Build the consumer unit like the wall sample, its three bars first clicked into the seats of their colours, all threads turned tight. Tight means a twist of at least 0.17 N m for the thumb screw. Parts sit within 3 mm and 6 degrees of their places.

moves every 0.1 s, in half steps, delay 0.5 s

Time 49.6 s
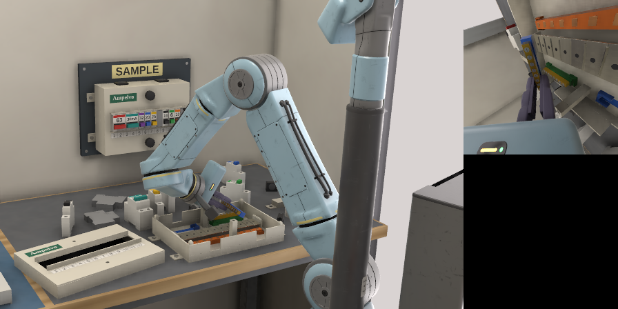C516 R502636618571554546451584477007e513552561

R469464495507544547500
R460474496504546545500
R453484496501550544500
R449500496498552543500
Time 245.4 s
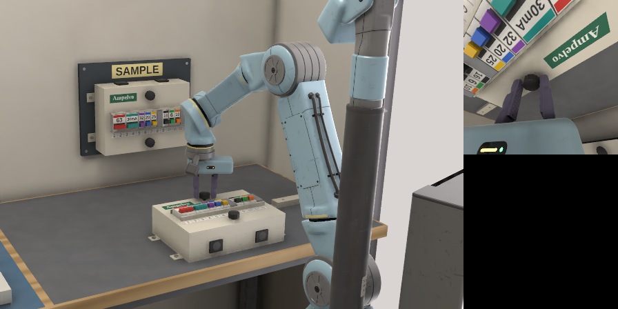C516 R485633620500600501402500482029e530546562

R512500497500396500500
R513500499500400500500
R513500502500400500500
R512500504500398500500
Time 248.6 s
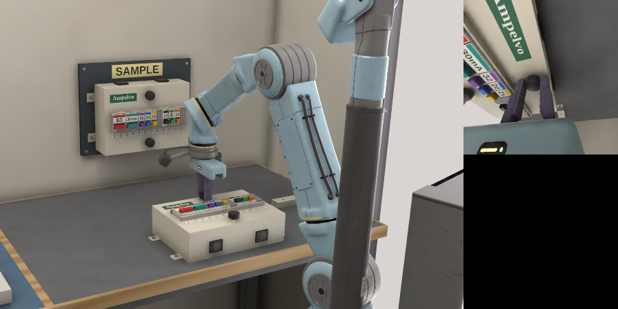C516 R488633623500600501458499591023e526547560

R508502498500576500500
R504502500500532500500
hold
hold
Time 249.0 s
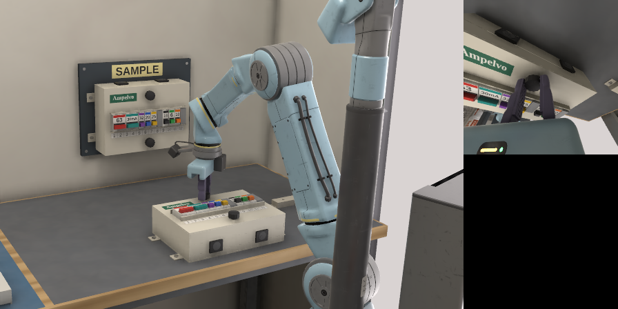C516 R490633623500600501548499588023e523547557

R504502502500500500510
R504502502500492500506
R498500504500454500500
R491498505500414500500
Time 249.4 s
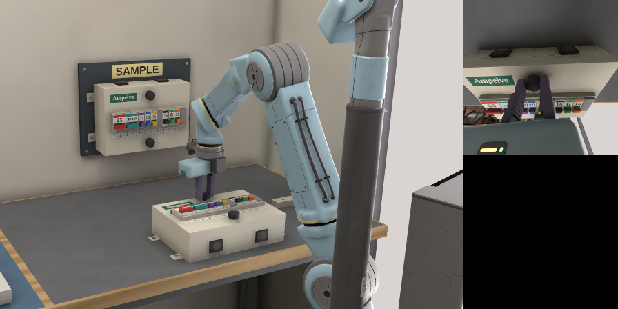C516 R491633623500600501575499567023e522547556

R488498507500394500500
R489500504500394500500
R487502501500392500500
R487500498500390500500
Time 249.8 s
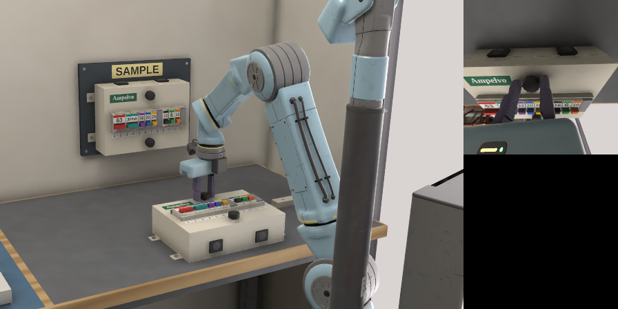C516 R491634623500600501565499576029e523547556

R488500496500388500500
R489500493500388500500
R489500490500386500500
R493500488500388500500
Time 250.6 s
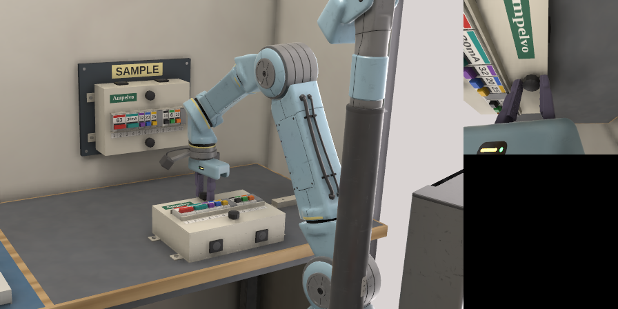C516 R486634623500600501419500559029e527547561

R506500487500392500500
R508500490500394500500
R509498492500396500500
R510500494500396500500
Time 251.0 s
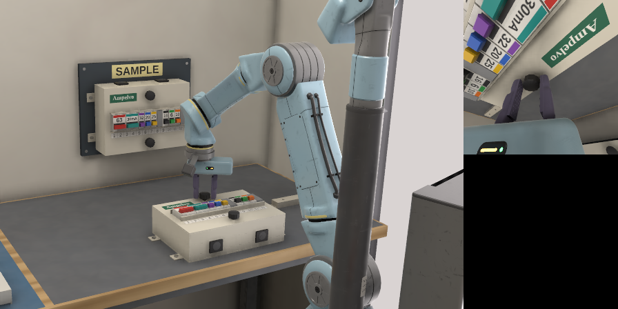C516 R486634620500600501402500481029e531546562

R511500496500398500500
R512500497500398500500e523498507
R512500500500398500500
R514500503500396500500
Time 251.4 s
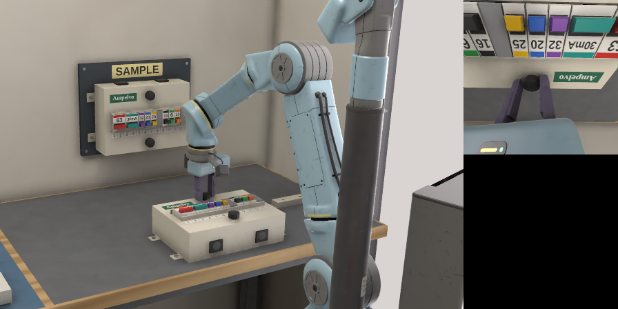C516 R487634618500600501445501416029e534545562

R510500505500398500500
R511500507500400500491
R506500506500428500500
R500500504
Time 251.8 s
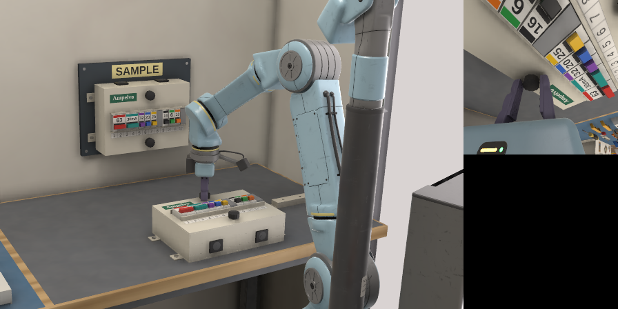C516 R490634617500600501519501402029e539545564

R498500497500524500500
R494500494500572500500
R491500493498598501495
R490500495500604500500
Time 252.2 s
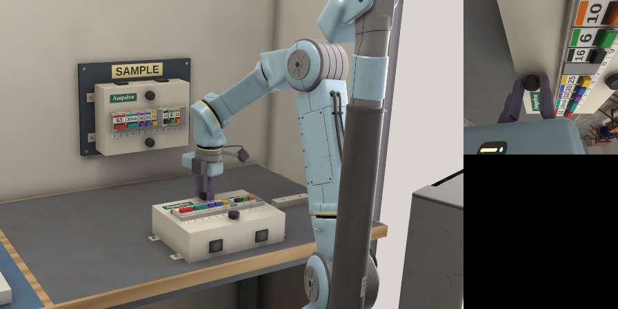C516 R492634618500600501574501433026e541545565

R489500497500602500500
R490500499500604500500
R488500500500604500500
R490500503501604502500
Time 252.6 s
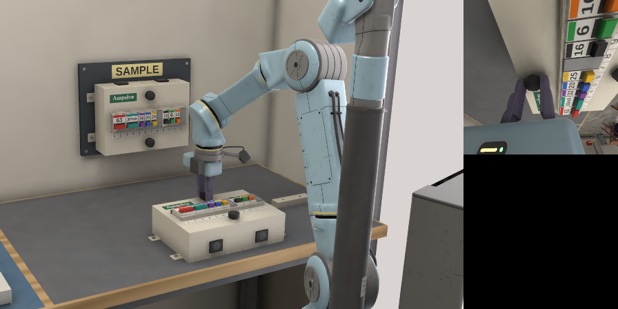C516 R490634618500600501544501410023e540545564

R490500506500602500500
R492500507500602500500
R493500509501606502500
R495500510500608500500
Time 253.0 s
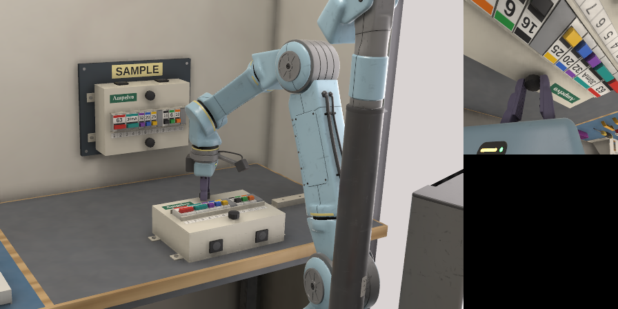C516 R488634618500600501469501405023e536545563

R497500511500608500500
R498500513500608500500
R503502512500608500500
R504502511500608500500
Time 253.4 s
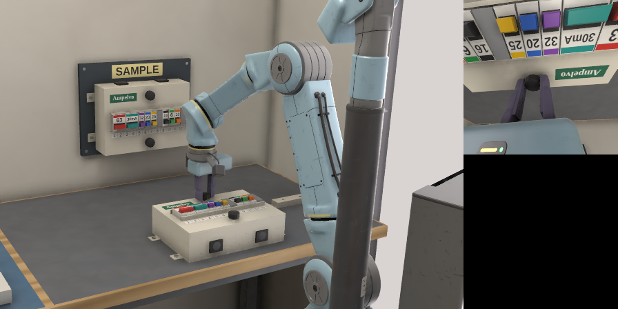C516 R487634619500600501416501445023e533546562

R506502510500610500500
R508502509500610500500e493502497
R510502508500614500500
R510502505500612500500
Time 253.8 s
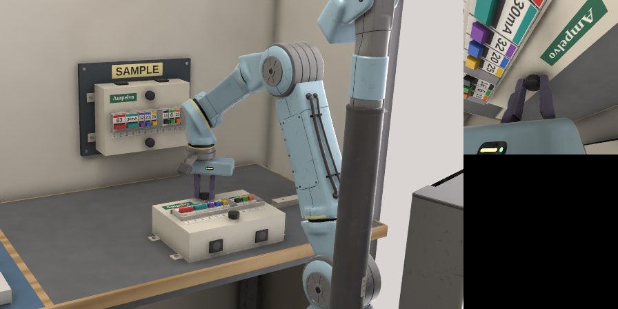C516 R486634621500600501405500532023e528546561

R511502503500610500500
R512502500500608500500
R511502498500608500500
R511502496500608500500
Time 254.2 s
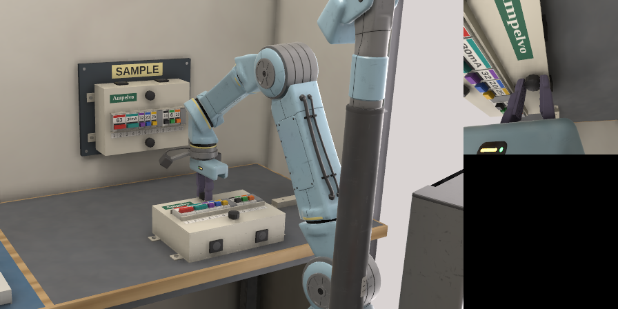C516 R488634623500600501461499592023e526547560

R509502495500592500500
R505502497500548500500
hold
hold
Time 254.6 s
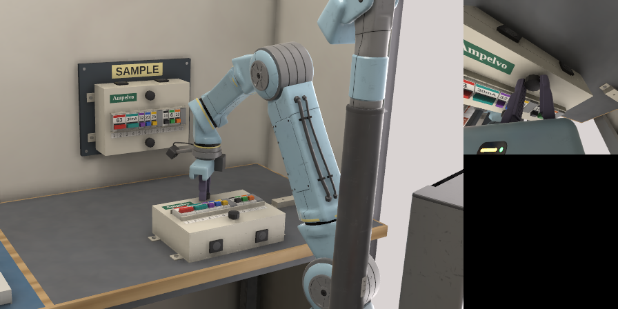C516 R490634623500600501540499591023e524547557

R503502501500500500510
R502502503500492500506
R499502505500454500500
R495502508500412500500
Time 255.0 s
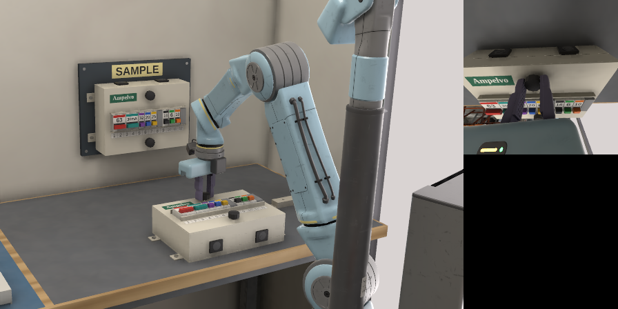C516 R491634623500600501575499566023e522547555

R491502508500394500500
R490502506500390500500
R487500501500390500500
R486498499500386500500
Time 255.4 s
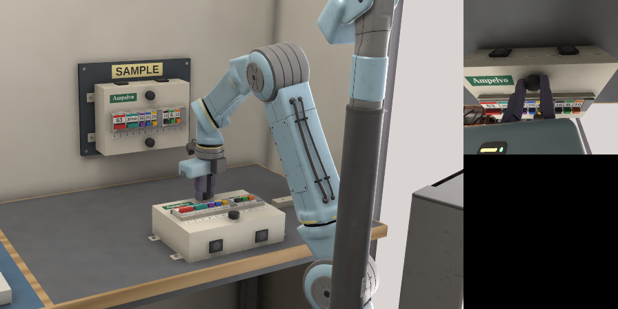C516 R491634623500600501565499576023e522547556

R486498497500386500500
R489500493500388500500
R491500489500388500500
R493500488500386500500
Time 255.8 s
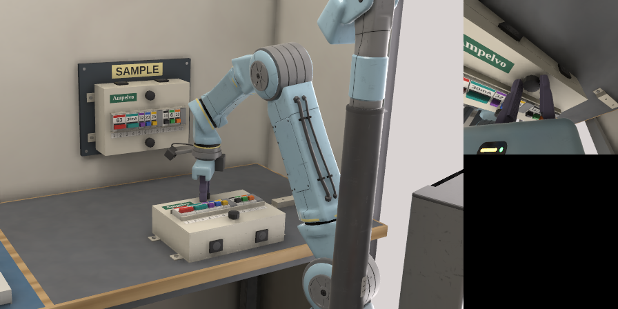C516 R489634624500600501491499600029e525547559

R494500487500388500500
R496500486500392500500
R502500487500394500500
R504500488500392500500
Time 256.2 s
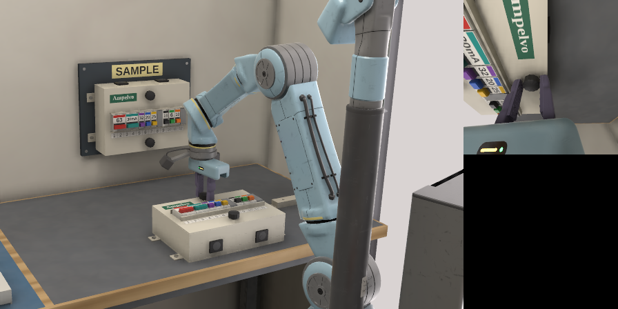C516 R486634623500600501419499559029e527547561

R504500488500394500500
R507500489500394500500
R511500491500396500500e524496504
R510500494500396500500e525496506
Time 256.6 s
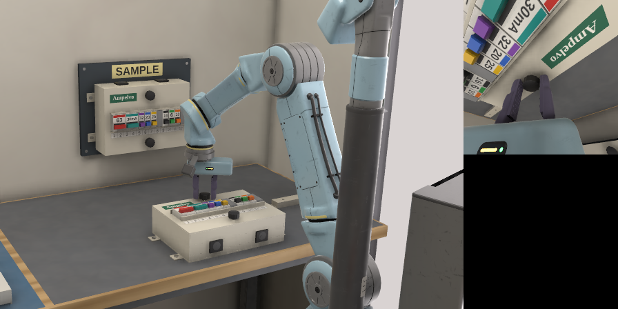C516 R485634620500600501400500490029e530546562

R511500496501398502500
R512500497501396502500
R514500501500396500500
R512500504500396500500
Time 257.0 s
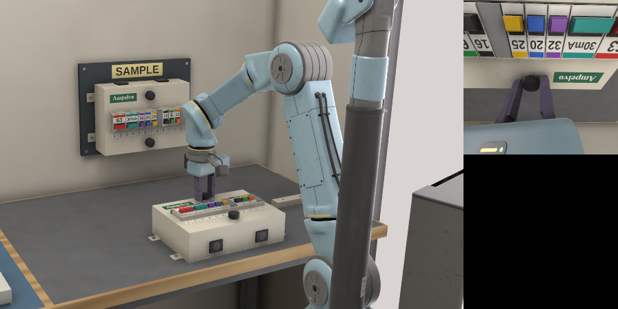C516 R487634618500600501437501422029e533546562

R510500505500398500500
R510500505500400500491
R506500506500428500500
R500500504500468500500
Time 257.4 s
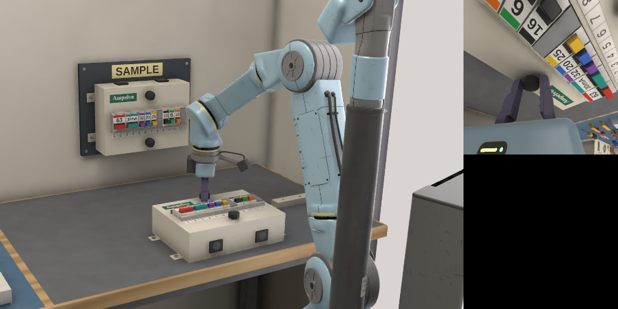C516 R490634617500600501519501402029e539545563

R496500498500524500500
R494500494500572500500
R491500493500600500500
R490500495500604500495
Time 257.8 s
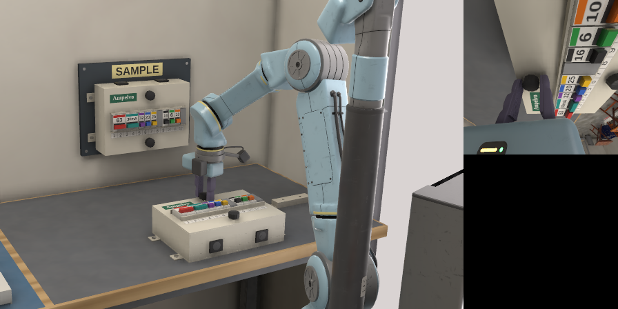C516 R492634619500600501577501436025e542545566

R491500496500604500500
R489500497500604500500
R488500500500602500500
R489500502500602500500
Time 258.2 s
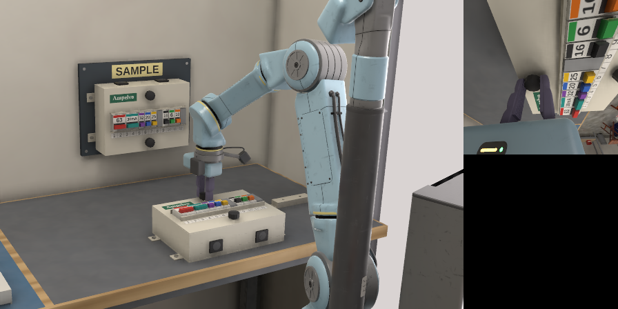C516 R490634618500600501544501410024e540545564

R490500503500604500500
R492500507500604500500
R493500509500608500500
R495500508500598500500
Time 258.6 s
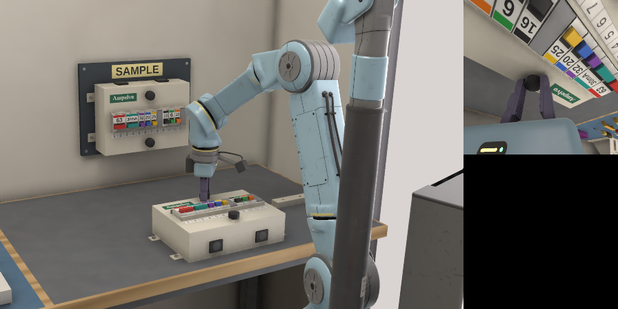C516 R488634618500600501470501405024e536545563

R497500507500570500500
R499500505500546500500
R499500503500538500500
R499500503500536500500
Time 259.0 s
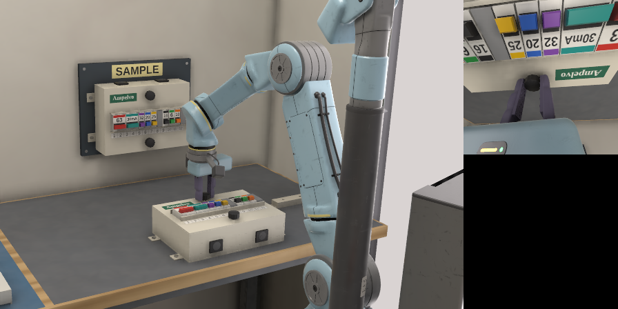C516 R486634619500600501411501454023e532546562

R499500503500536500500
R500500504500538500500
R501500506500560500500
R502500508500588500500
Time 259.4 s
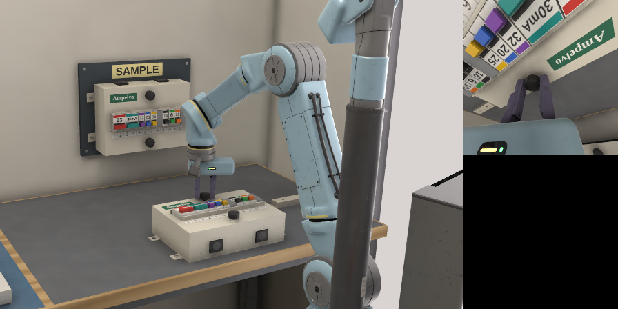C516 R486634620500600501400500495023e530546562

R505500509501604502500e493502500
R508500509501610502500
R509500507500614500500
R510500505500612500500
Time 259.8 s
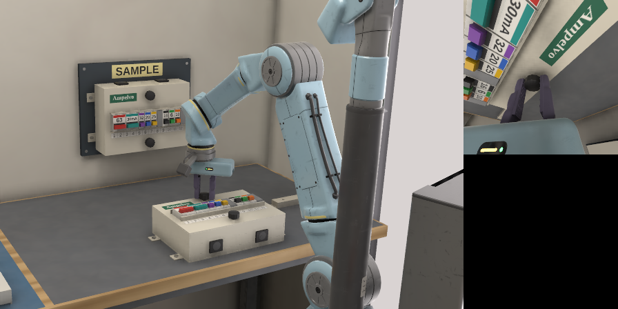C516 R486634621500600501402500521023e529546562

R511502503500610500500
R512502500500610500500
R511502498500608500500
R511502496500608500500
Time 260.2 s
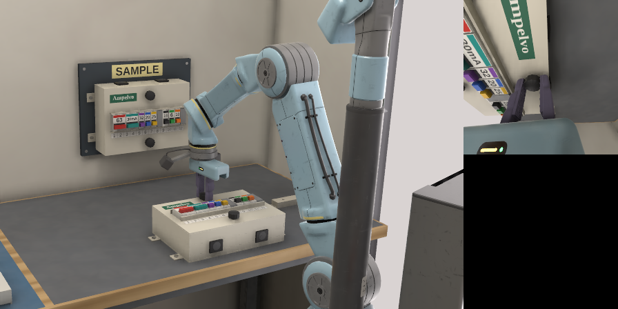C516 R487634623500600501446499584023e527547561

R509502495500600500500
R505502497500562500500
R502502499500524500500
hold
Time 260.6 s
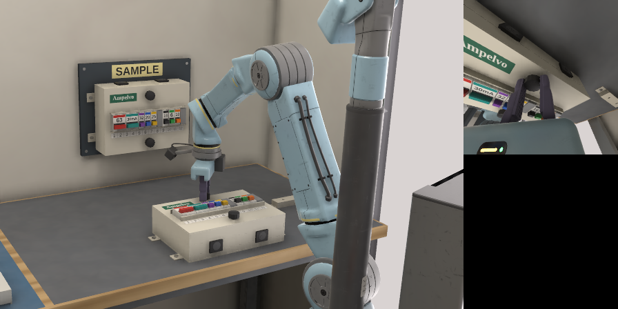C516 R490634623500600501535499594023e524547558

hold
R503502501500498500510
R502502503500490500505
R499500505500454500500
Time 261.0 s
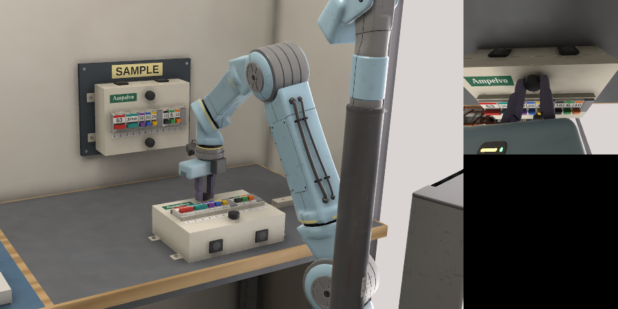C516 R491634623500600501574499567024e522547556

R492500507500414500500
R490500506501396502500
R486500504500394500500
R486498499500392500500
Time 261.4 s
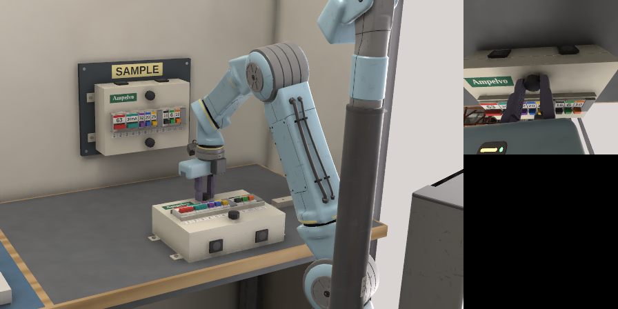C516 R492634623500600501573499568030e522547556

R487500498500390500500
R488500496500388500500
R489500493500388500500
R489498490500388500500
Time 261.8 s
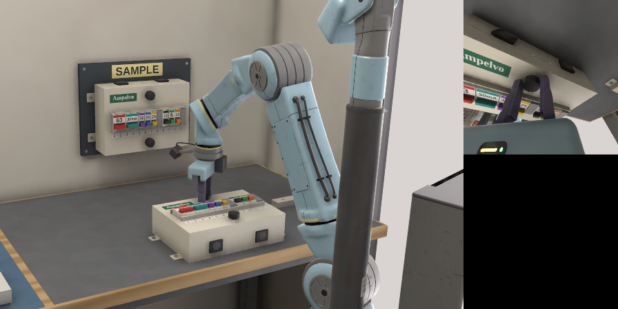C516 R489634624500600501511499599029e524547559

R493500488500386500500
R496500489500388500500
R499500487500390500500
R501500486502392499500
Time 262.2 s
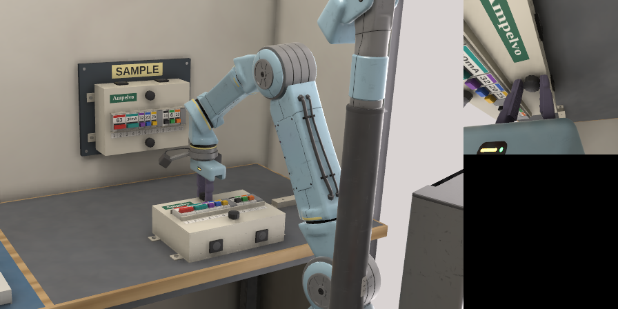C516 R487634623500600501434499575029e527547561

R503500486500394500500
R505500490500394500500
R508500490500394500500e525496506
R508500490500396500500
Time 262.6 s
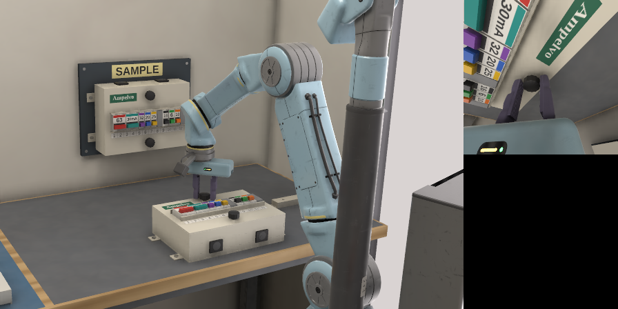C516 R486634621500600501400500500029e530546562

R510500494500398500500
R511500496500396500500
R512500497500398500500
R513500502500398500500
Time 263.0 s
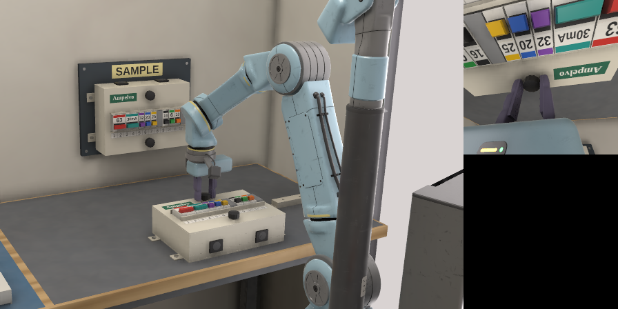C516 R487634618500600501430501428029e534545563

R513500502500398500500
R512500504500398500500
R510500508500398500491
R505500509500428500500
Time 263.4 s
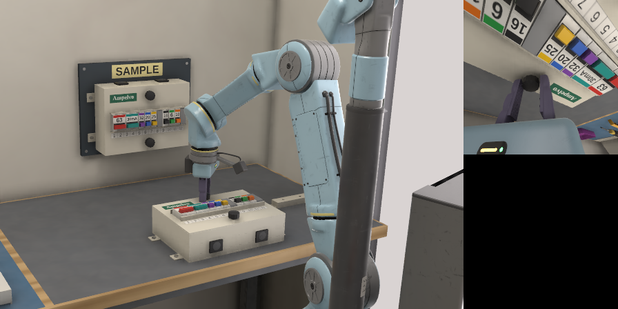C516 R489634617500600501500501400029e538545563

R500500504500470500500
R496498498500524500500
R496500493500572500500
R493500492500598500500
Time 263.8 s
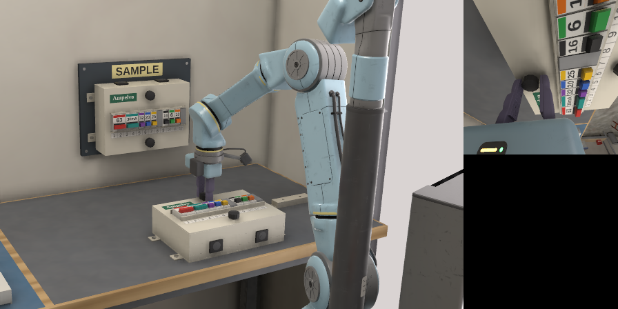C516 R492634618500600501569501428029e541545565

R491500493498604501495
R490500495500606500500
R489500497500606500500
R490500499500604500500
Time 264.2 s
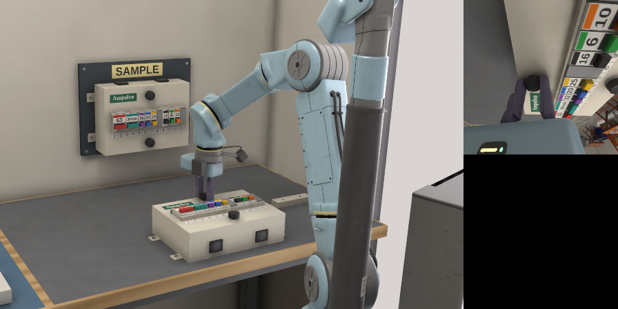C516 R491634619500600501568501427023e541545566

R489500502500604500500
R490500503500606500500
R491500505500606500500
R492500507500608500500
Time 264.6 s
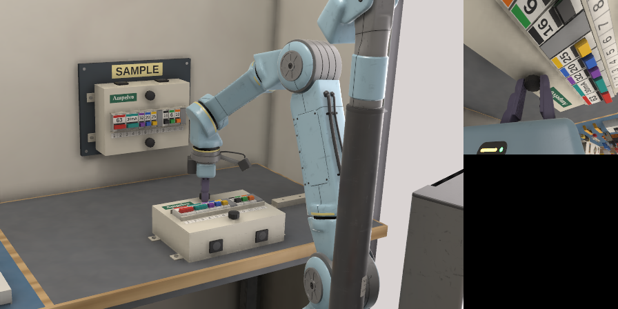C516 R489634618500600501498501400023e538545564

R495500508500608500500
R496500509500610500500
R499500510500608500500
R502500511500606500500
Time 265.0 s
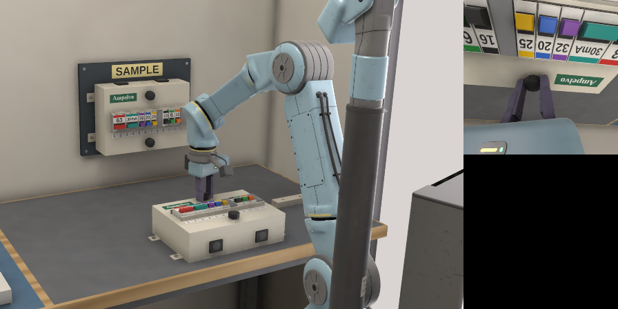C516 R487634619500600501422501437023e533546562

R503500510500608500500e490502499
R505500509500610500500
R507500508500610500500
R510500505500614500500
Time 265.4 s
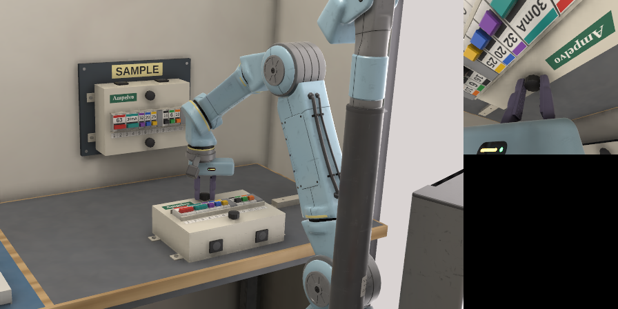C516 R486634621500600501401500513023e529546562

R511500503500614500500
R512500500500612500500
R512500500500610500500
R511500496500608500500
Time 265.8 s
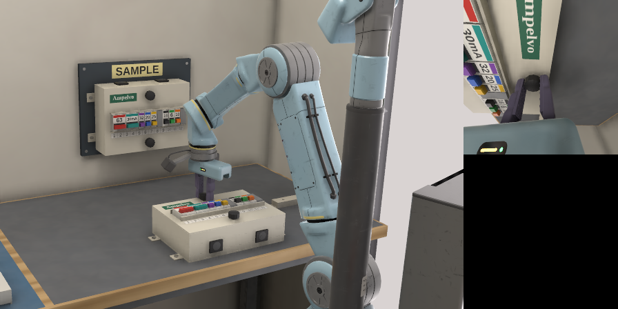C516 R487634623500600501442499581023e527547561

R510500494500608500500
R509500495500590500500
R505500497500550500500
hold
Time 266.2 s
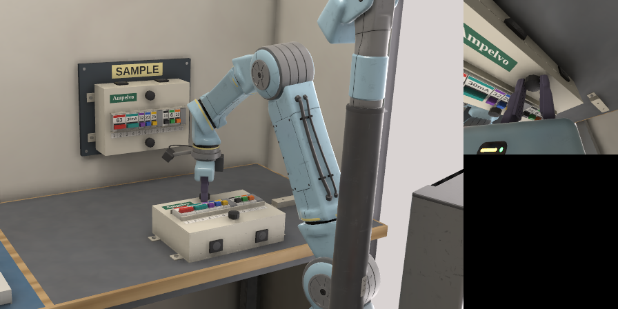C516 R490634623500600501522499598023e524547558

hold
R503500501500498500510
R502500503500492500506
R499500505500458500500
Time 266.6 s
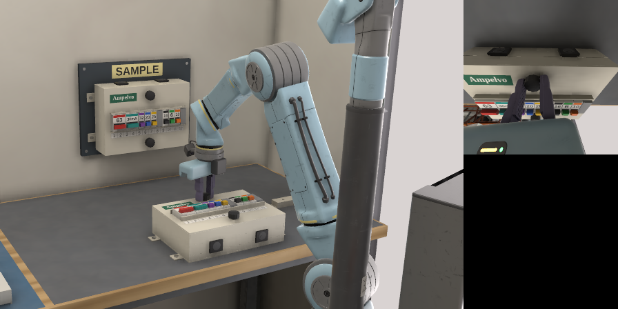C516 R491634623500600501574499567023e522547556

R491500505500420500500
R490500506500402500500
R489500504500400500500
R487500501500400500500
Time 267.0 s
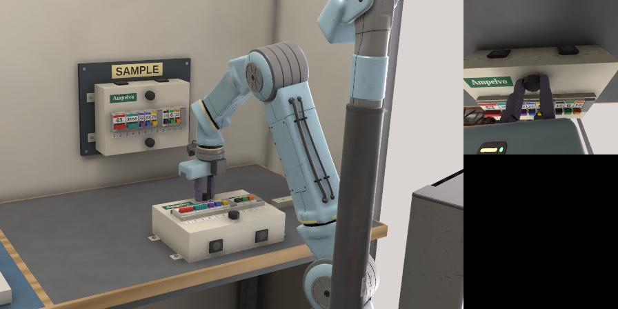C516 R492634623500600501573499568033e522547556

R487500498500400500500
R489500497500398500500
R490500495500400500500
R490500492500398500500
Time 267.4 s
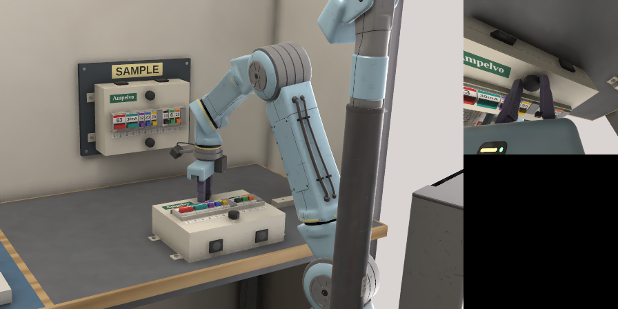C516 R490634624500600501515499599029e524547559

R490500492500400500500
R494500490500400500500
R496500489500406500491
R500500493500442500500e515498505
